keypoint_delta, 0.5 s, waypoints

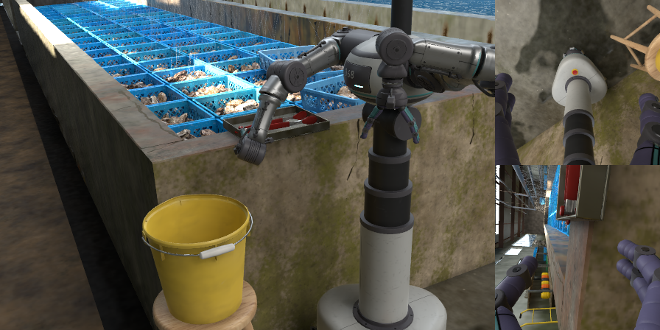R -36 527 1465, -10 20 98, 28 94 -16, 56, tips 0 -34 96, 8 33 97, -8 33 97. L 255 359 987, 0 100 0, -94 0 35, 83, tips 0 50 96, 8 -49 97, -8 -49 97. Camera 1363, -2 38 93, 100 6 0

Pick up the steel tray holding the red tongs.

R483501514577502504536515491i500500500m500500500
